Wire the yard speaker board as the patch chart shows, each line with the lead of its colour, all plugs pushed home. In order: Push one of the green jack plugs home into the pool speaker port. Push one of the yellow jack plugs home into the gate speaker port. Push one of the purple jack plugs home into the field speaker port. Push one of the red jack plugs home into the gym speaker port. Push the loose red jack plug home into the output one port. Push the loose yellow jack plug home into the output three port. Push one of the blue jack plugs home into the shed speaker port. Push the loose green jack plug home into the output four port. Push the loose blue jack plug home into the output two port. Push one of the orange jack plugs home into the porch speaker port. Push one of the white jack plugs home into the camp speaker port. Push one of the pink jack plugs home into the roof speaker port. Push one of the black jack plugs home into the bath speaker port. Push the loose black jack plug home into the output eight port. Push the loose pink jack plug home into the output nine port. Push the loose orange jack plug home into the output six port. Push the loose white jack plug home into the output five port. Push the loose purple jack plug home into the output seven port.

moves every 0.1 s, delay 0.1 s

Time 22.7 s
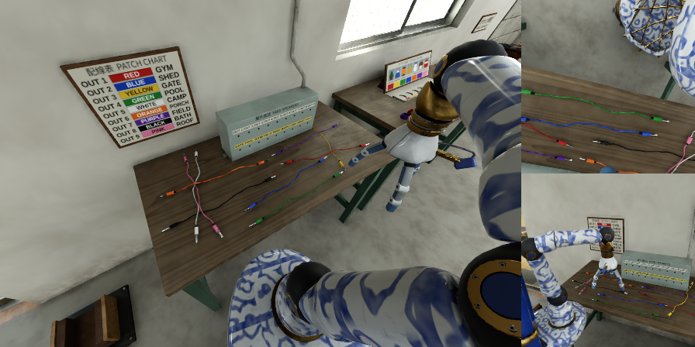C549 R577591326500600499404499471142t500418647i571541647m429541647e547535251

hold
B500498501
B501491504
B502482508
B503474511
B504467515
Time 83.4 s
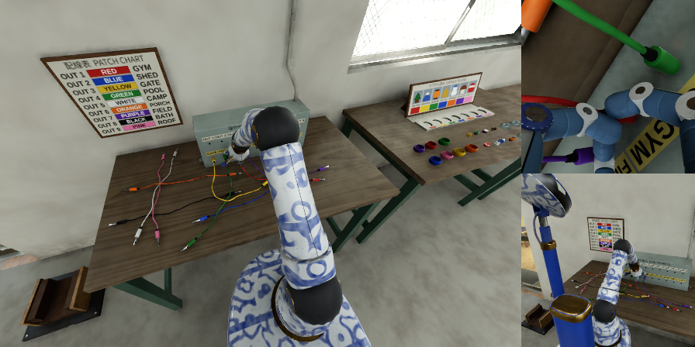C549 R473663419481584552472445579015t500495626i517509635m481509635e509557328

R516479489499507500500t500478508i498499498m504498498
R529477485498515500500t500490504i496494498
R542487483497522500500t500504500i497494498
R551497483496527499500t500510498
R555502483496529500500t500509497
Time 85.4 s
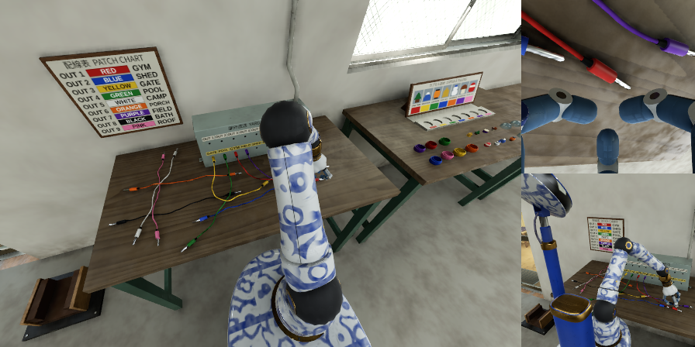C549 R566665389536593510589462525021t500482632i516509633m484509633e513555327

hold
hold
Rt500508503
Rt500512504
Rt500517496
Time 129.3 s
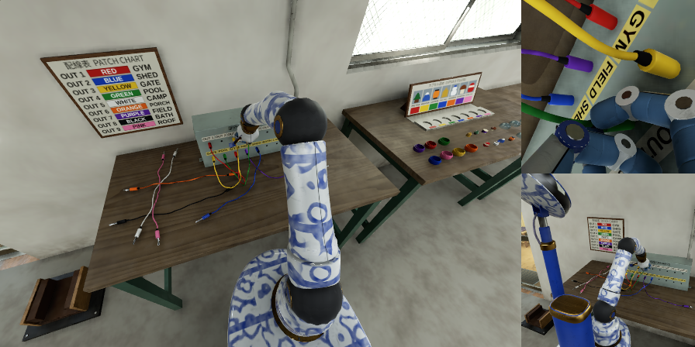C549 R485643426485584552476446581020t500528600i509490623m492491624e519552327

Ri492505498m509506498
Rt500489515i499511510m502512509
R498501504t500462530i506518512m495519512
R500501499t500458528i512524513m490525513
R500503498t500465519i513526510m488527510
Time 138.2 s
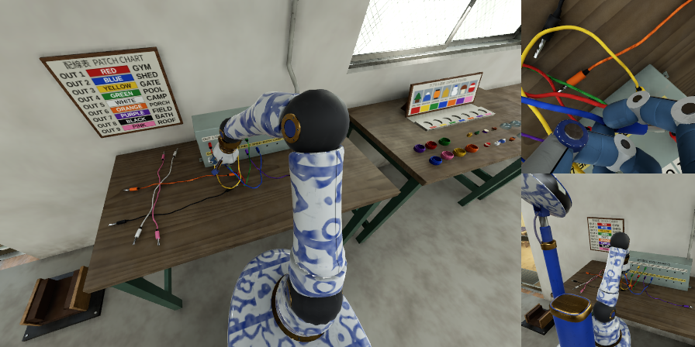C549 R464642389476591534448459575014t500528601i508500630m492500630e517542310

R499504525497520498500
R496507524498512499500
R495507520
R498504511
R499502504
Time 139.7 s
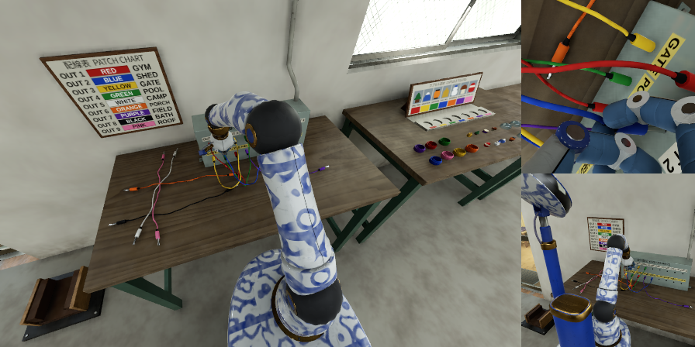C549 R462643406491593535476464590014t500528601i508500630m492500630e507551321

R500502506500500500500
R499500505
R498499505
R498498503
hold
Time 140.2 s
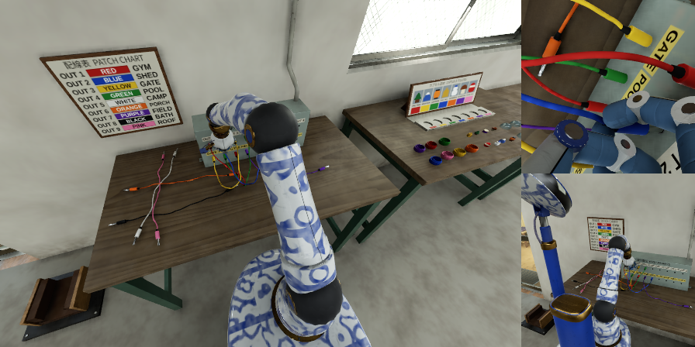C549 R462644409491593535476464590014t500528601i508500629m492500630e506553323

hold
hold
R498500506503500501500
R496500513507500502500
R495500517509500502500
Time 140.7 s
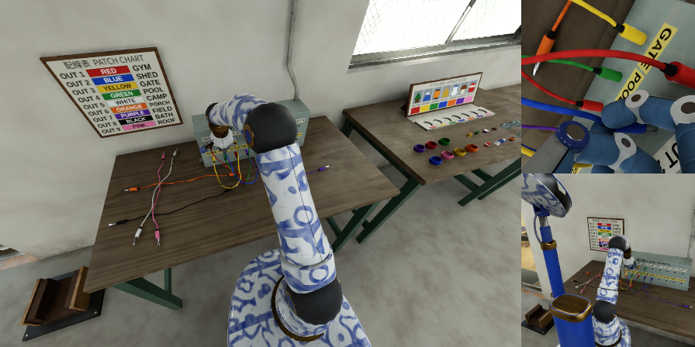C549 R461644412490591540476459588014t500528601i509498629m492499629e505553323

R494500517510501503500
R494500519510501503500i490504496m511503495
R494501517508500502500t500500501i491505497m510504496
R496500513505500501500i490506497m511504496
R496501511502500501500
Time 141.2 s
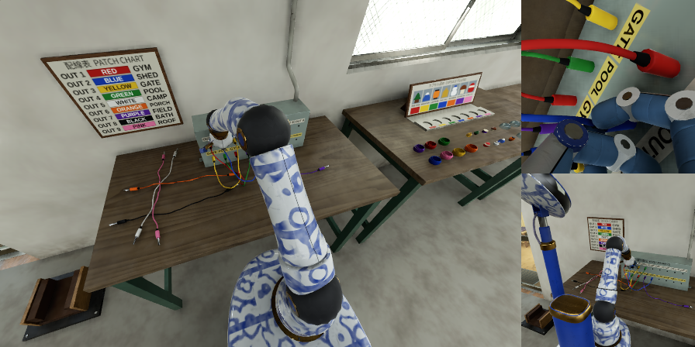C549 R459644418487584552479446582020t500528602i508490624m491491624e502553322

R497501509
Rt500500498i494506500m510507499
R497501508t500489512i500512510m501510509
R498501504t500462530i506518512m495516511
R500502500t500459529i512524513m489522512
R501503498t500467519i514526510m488524510
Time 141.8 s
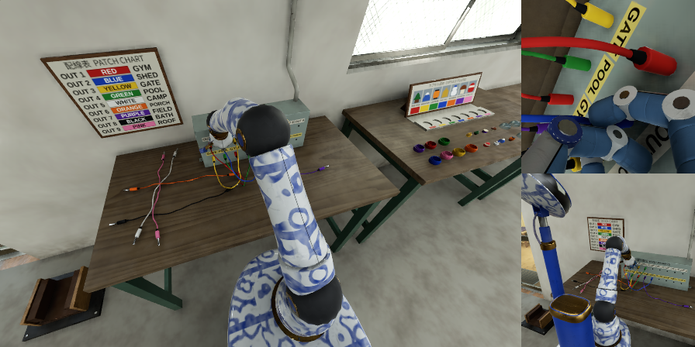C549 R459643417486584553479445581012t500513616i511492629m488492629e503552321

R502506497t500471515i507518503m491525506
R503500495t500472512i500502498m500506499
R504490494t500472512i496496497m504498497
R505481488t500476509m505494497e510488487
R507475480t500486505i498496499e512483480
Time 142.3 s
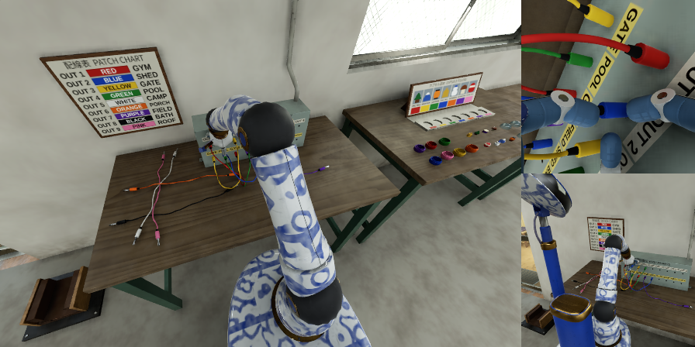C549 R460638414487584553479446581029t500475634i517512634m482512634e506548316

R510478470t500503500e512479473
R511487463500500499500t500513497e512479469
R512493461t500514497
R512495462t500509497
R510496469
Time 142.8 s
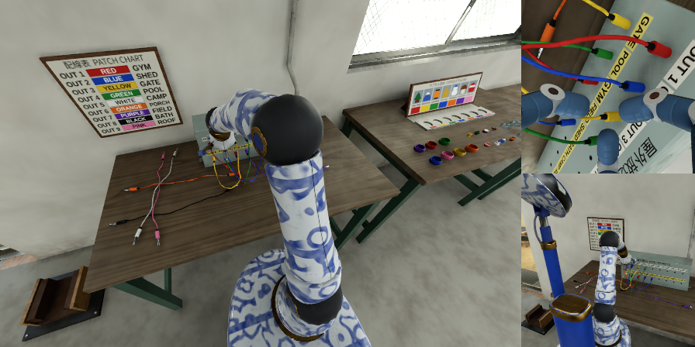C549 R466630396487584553479445581023t500479634i516509633m484509633e512537299

R508497478t500502499
R503499489
hold
hold
hold
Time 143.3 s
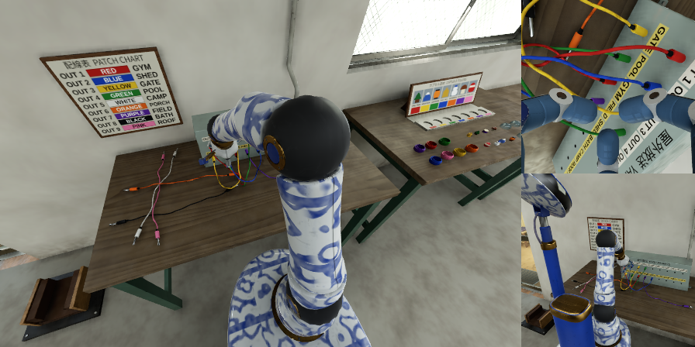C549 R468629388487584553479445581021t500482633i516509633m484509633e514535295

hold
B500503500
B500509500
B500516500
B501523500
B501529500
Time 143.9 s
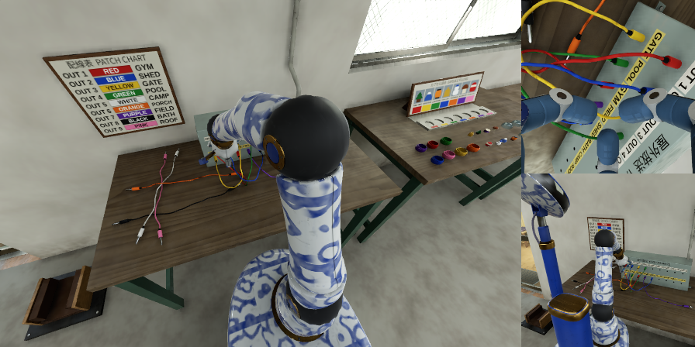C549 R468629388487584553479446581021t500482633i516509633m484509633e513536294

B501534500
B501539500
B501543500
B501547500
B501550500
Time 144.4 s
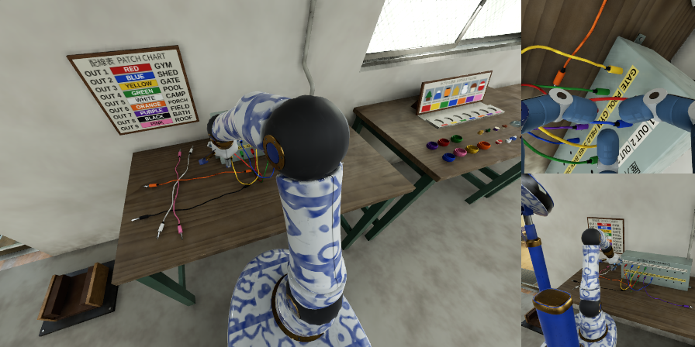C549 R468629388487584553479446581021t500482633i516509633m484509633e512536294

B501552500
B501553500
B501554499
B501554499
B502553500
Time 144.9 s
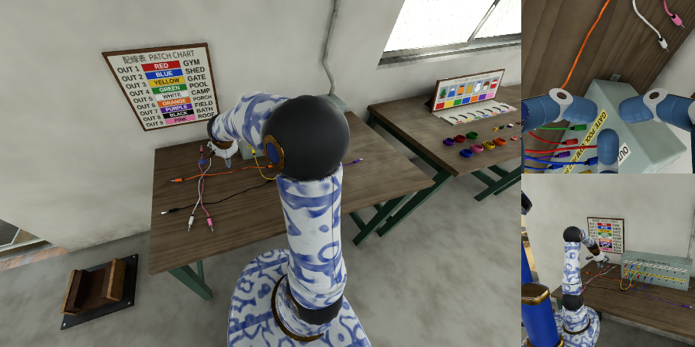C549 R468629388487584553479446581021t500482633i516509633m484509633e514536295

B502550500
B501547500
B500544500
B501540500
B501535500
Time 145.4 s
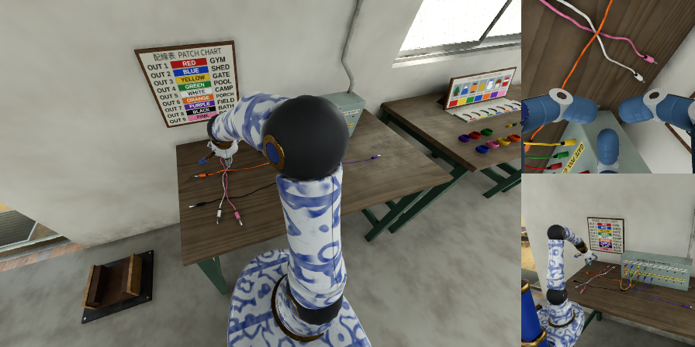C549 R468629388487584553479446581021t500482633i516509633m484509633e514536295

B501529500
B500523500
B500517500
B500511500
hold
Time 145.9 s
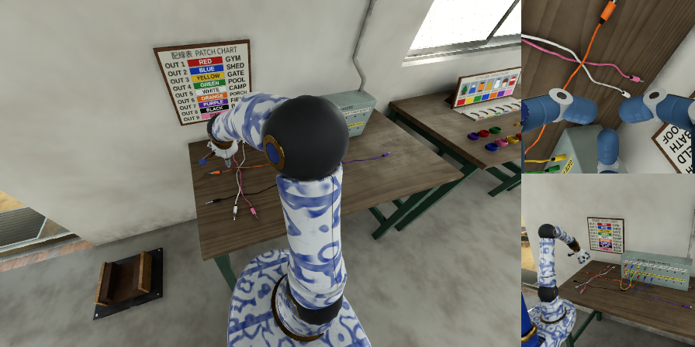C549 R468629388488584553479446581021t500482633i516509633m484509633e514536295

hold
hold
R498502502499495500500
R495506505497490499500
R494510509495484498500
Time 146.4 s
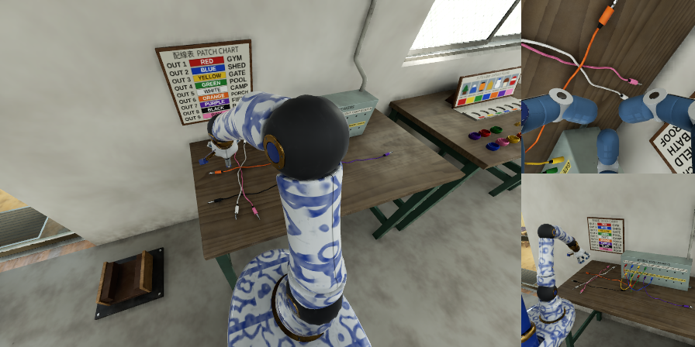C549 R468630389485585551474447581021t500482633i516509633m484509633e515536297

R491513512493478498500
R489514513493475497500
R489515514493474497500
R488516514494473496500
R488516514495473496500
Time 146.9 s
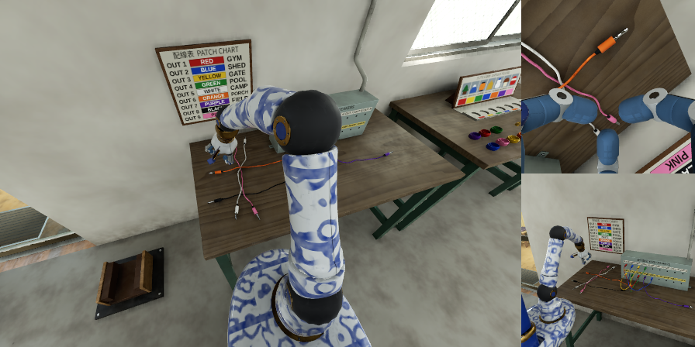C549 R462637395472591530439459568021t500482633i516509633m484509633e520545316

R488517514496473496500
R488517514497473496500
R487518515499472497500
R487519515500471498500
R487520515500471500500
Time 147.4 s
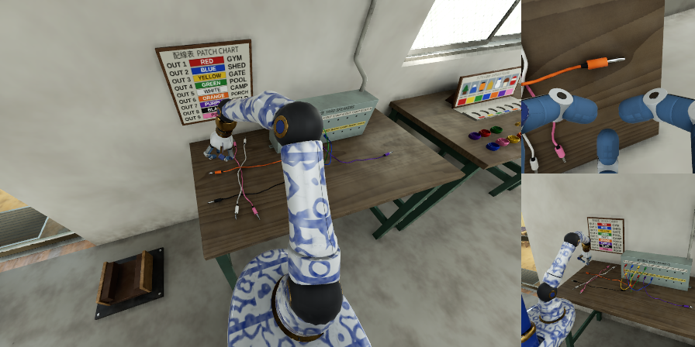C549 R454647402468594509410467529021t500482633i516509633m484509633e519562336

R487521515501471502500
R489527514502473503500
R491531512501477503500
R494529507501486502500
R497523503501495501500
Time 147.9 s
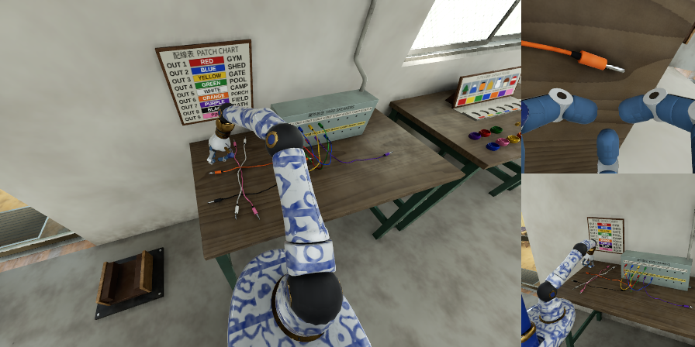C549 R448661408464593492408463484021t500482633i516509633m484509633e515584348

R499512500501499501500
hold
hold
hold
hold
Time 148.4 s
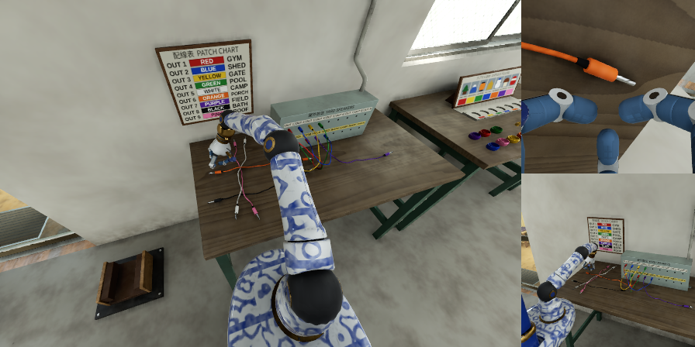C549 R448666409463593493409462481021t500482633i516509633m484509633e515586348

hold
Rt500509507
Rt500514501
Rt500520491
Rt500522487
Rt500520485
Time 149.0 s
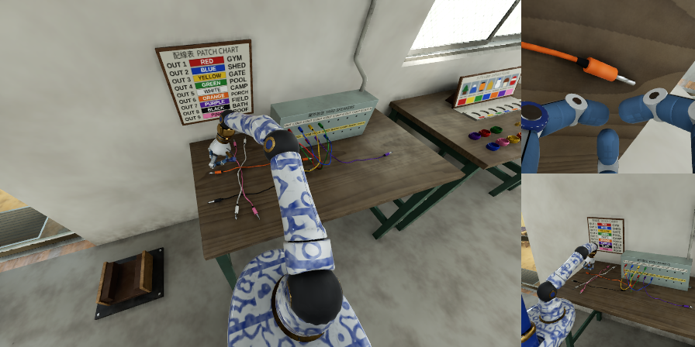C549 R448666409463593493409463481009t500499631i516509633m484509633e515586348

Rt500518484
Rt500516482
Rt500514482
hold
hold
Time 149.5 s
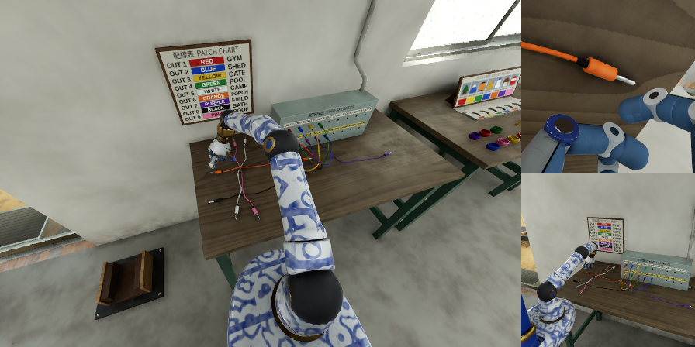C549 R448666409463593493409463482025t500525606i516509633m484509633e515586348

R506504497500499499500
R513508495
R517510493500499499500
R517512493500498499500t500500501
R513514495500498499500
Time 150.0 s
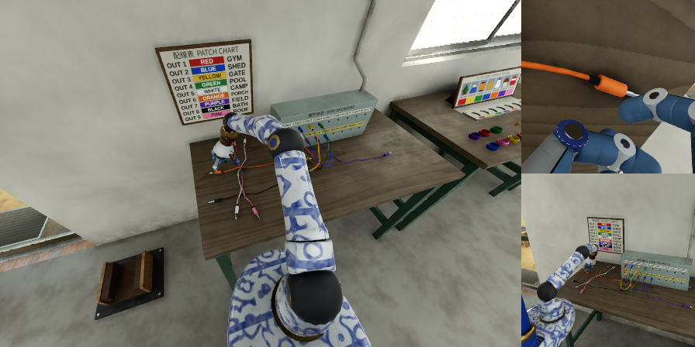C549 R452669407464593492409464480027t500528602i516509633m484509633e519584348

R509514496
R505513498
R502511499t500500498
R500507500
Rt500500498
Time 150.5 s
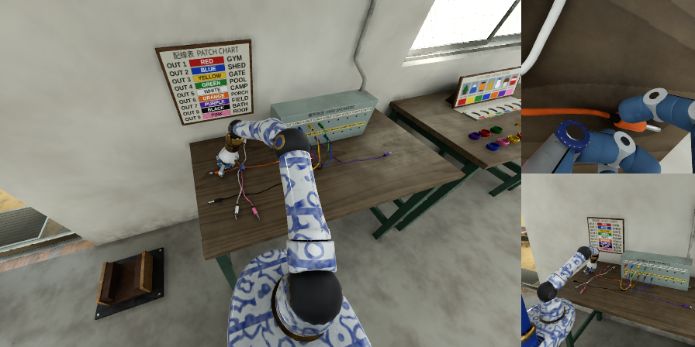C549 R457676405465593492409464479027t500528602i516509633m484509633e522585349

hold
hold
Rt500500501i492496502m508496502
Ri489494496m510494496
Rt500500502i489494495m511494495
Ri488493492m512493492
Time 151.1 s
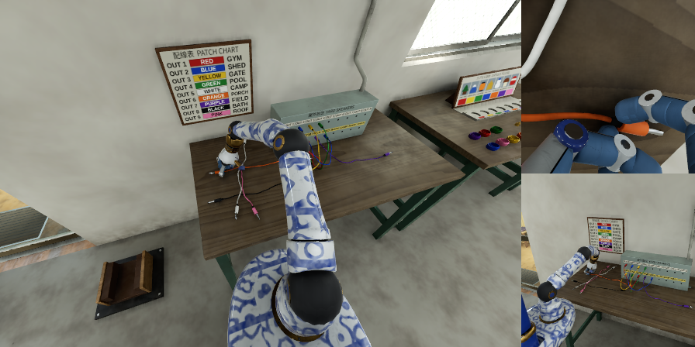C549 R457676405465593492409464479020t500528601i511506634m489506634e522585349

Ri488495491m512495492
Rt500500498i487496489m513496490
Rm513498491
hold
Ri487499491
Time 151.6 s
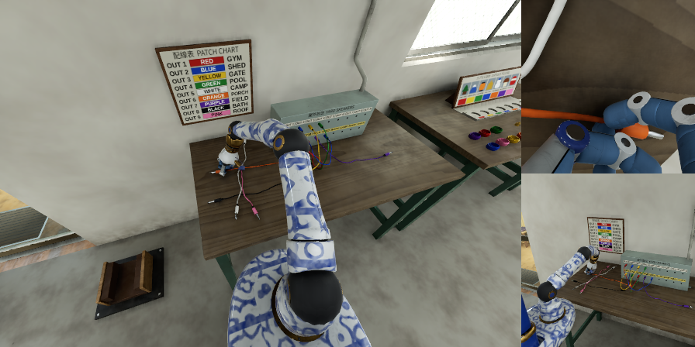C549 R457676405465593492409464479014t500528600i508501630m492500630e522585349

Rm512500492
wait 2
R498489498
R496478497500500502500
R494469496500500503500
R493462495499500503500
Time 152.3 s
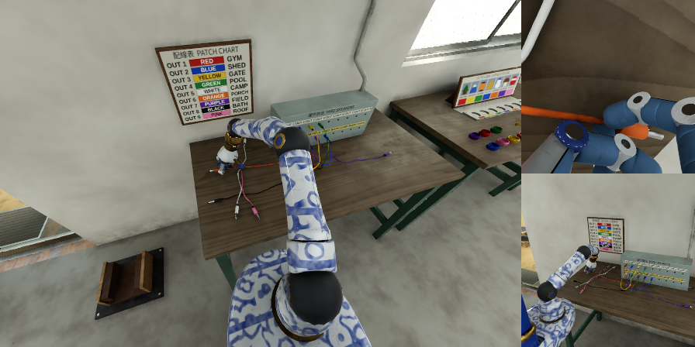C549 R455670404464593492410463479013t500528600i508501630m492501630e523581347

R493459494499500503500e506484493
R494459494499501504500
R497458493499501505500
R500456490499500505500
R504455489498501505500
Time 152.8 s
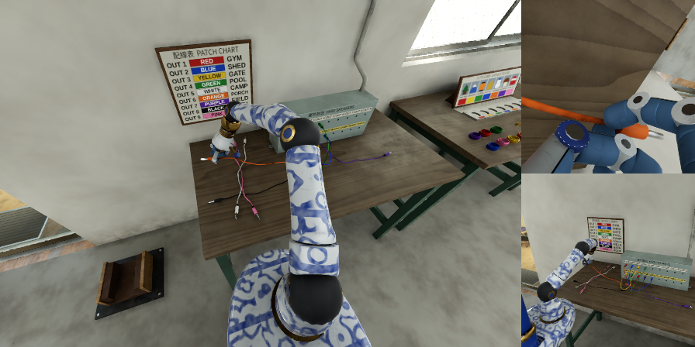C549 R452647401457590491412456480014t500528600i508501630m492501630e527570342

R507455488498501505500
R509455487498501506500
R512454486498501506500
R513454486499501506500
R514455485498501506500
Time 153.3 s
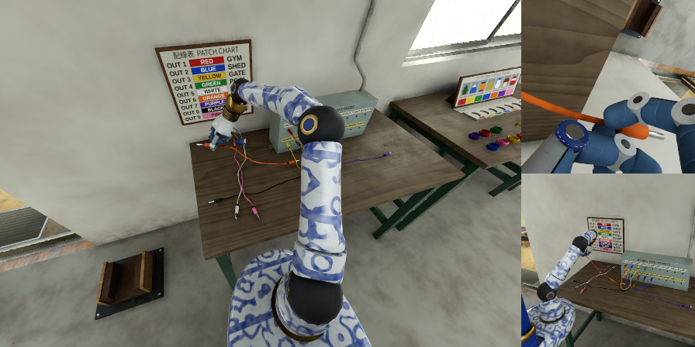C549 R457622394448585491417447484013t500528600i508501630m492501630e536557332

R517456486498501506500
R520457487499501506500
R522458487499501506500
R524459488498501505500
R526460489498501504500
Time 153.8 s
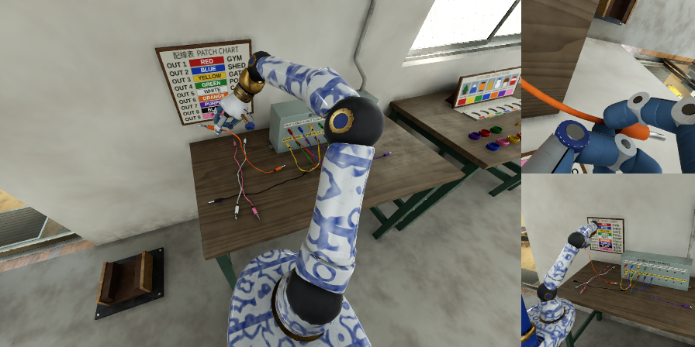C549 R467598387438578491423438487014t500528600i508501630m492501630e544548319

R528461489499500504500
R530463488499500504500
R531464489498501504500
R531466489498501504500e512496486
R530468489499500503500e511497487
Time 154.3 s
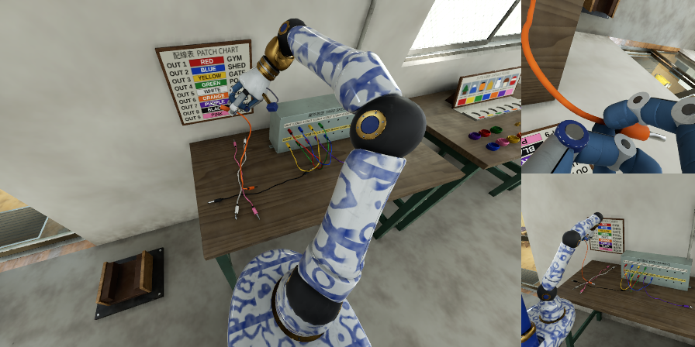C549 R483577381433573491427432490013t500528600i508501630m492501630e550543309

R531471488e509496488
R530473487499500501500e507496488
R529475487499500501500
R529476487
R528479487
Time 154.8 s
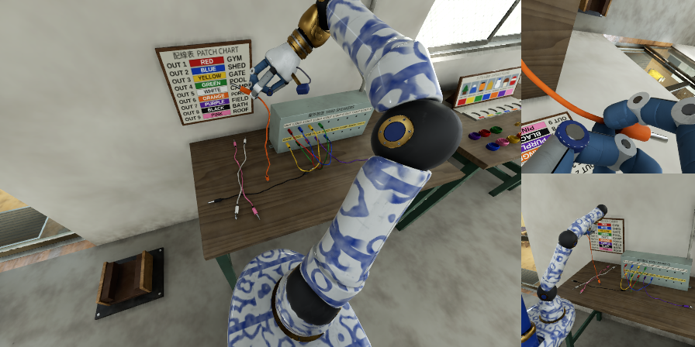C549 R499561374430571491429430490014t500528600i508501630m492501630e554541301

R527480488
R524483489
R519487492
R510493495
hold
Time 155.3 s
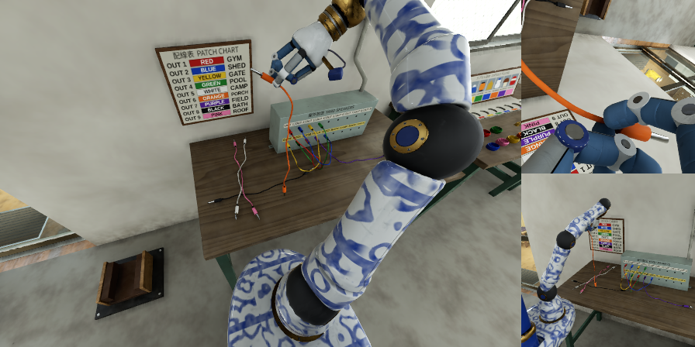C549 R511552368430571491429430490013t500528600i508501630m492501630e555540299

hold
hold
hold
hold
hold
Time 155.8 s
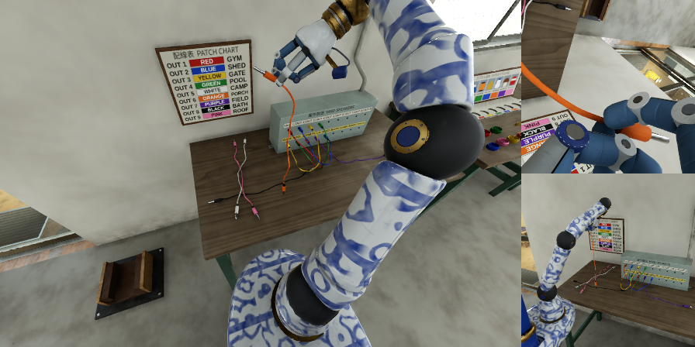C549 R511552368430571491429430490014t500528600i508501630m492501630e556540299

hold
hold
hold
hold
hold
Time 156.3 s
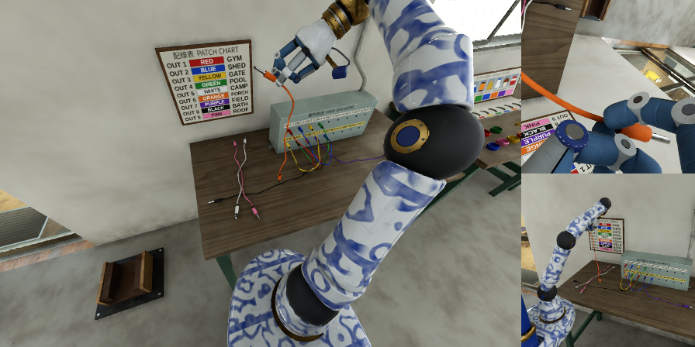C549 R511552368430571491429430490014t500528600i508501630m492501630e556540299

hold
hold
hold
hold
hold
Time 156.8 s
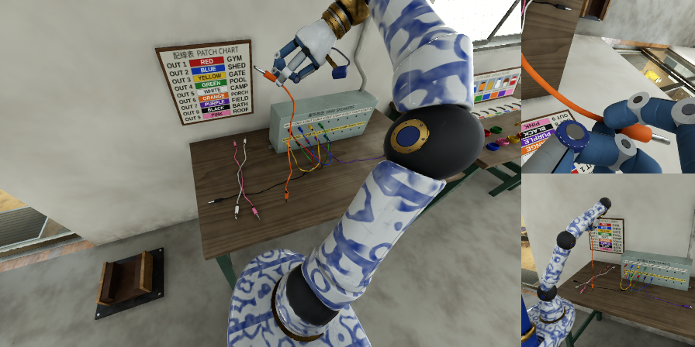C549 R511552368430571491429430490014t500528600i508501630m492501630e556540299

hold
hold
hold
hold
hold
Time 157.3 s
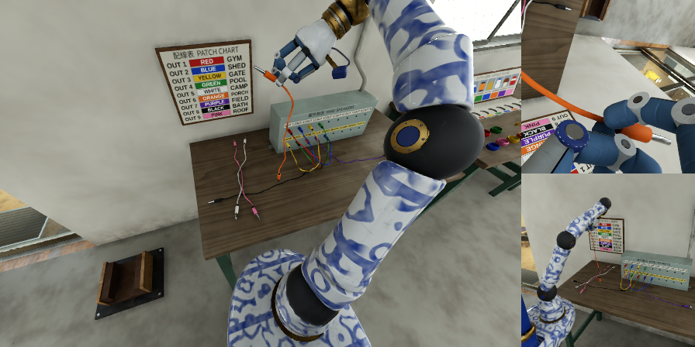C549 R511552368430571491429430490014t500528600i508501630m492501630e556540299

hold
hold
hold
hold
hold
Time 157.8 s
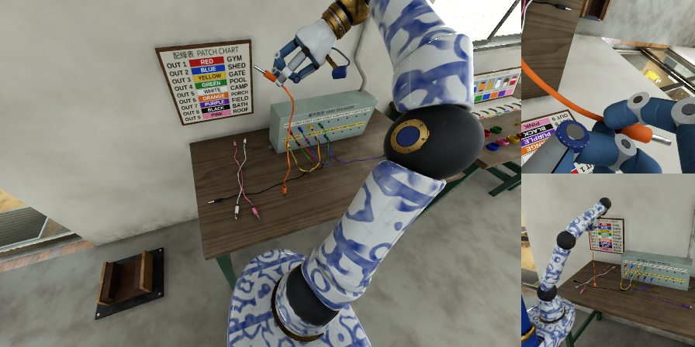C549 R511552368430571491429430490014t500528600i508501630m492501630e556540299

hold
hold
hold
hold
hold
